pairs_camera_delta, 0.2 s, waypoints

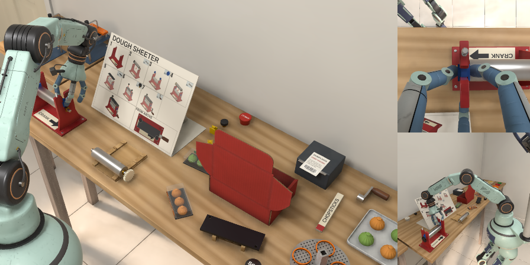R -474 -115 1747, -33 87 36, -37 -47 80, 49, tips 0 -17 147, 15 8 147, -55 32 147. Base. Camera 2076, 0 -73 -69

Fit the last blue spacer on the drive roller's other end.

position x=+0 y=+1 z=+1 rotation rx=+0.0 ry=+0.1 rz=-0.1 grip=-15 thumb thumb_x=+0 thumb_y=+2 thumb_z=-1 index index_x=-4 index_y=+0 index_z=+0 middle middle_x=-1 middle_y=+0 middle_z=+0 | base forward=+1 left=+0 turn_left=+0.0
